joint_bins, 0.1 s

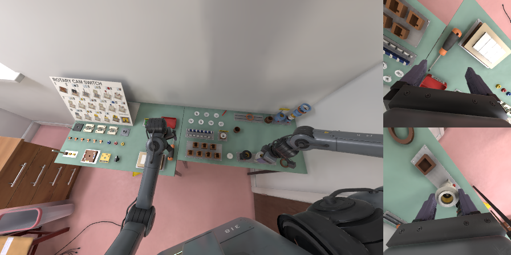R joints 0 97 -51 125 -41 -21 78, 205 -446 79, 0 0 -100, -57 82 0, 54. L joints 15 -4 -29 96 11 -111 19, 461 45 126, 0 0 -100, 0 100 0, 94. Torso joints 592. Base. Camera 215 -19 821, 37 -13 -92, -33 -94 0

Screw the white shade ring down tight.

129 128 127 128 127 128 167 120 128 128 128 128 128 128 128 255 128 128 128 128
